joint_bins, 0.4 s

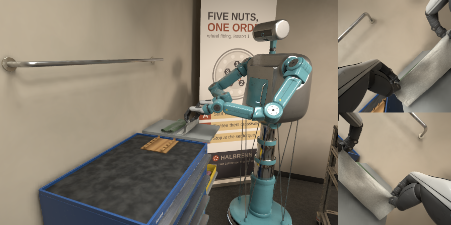R joints 51 23 -86 108 -13 -115 102, 468 -144 1046, 41 -27 -87, 73 -47 49, 0, tips 13 41 123, 18 53 125, 5 52 125. L joints 38 16 -43 80 42 -32 -8, 587 15 1046, 37 -32 -87, -65 58 -49, 0, tips 15 -44 123, 22 -55 125, 4 -52 124. Torso joints 469. Base. Camera 1006 1283 1439, -22 -94 -24, -97 23 -1

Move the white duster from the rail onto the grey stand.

107 119 130 119 95 127 123 1 128 128 128 128 128 128 128 128 128 113 137 127 134 133 149 120 0 128 128 128 128 128 128 128 128 128 128 128 128 128
